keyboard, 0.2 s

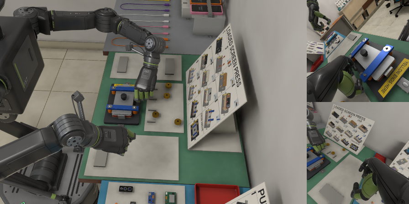R -109 782 568, -6 94 33, 99 1 14, 22, tips 16 21 107, 17 73 108, 6 43 74, -10 40 66, -21 39 60. L -39 915 891, 0 100 0, 35 0 94, 14, tips 17 -26 106, 17 -67 108, 6 -44 74, -10 -40 66, -22 -39 60. Base. Camera 934, 1 73 69, 100 -1 0

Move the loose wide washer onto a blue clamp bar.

L> a1 f8 w1
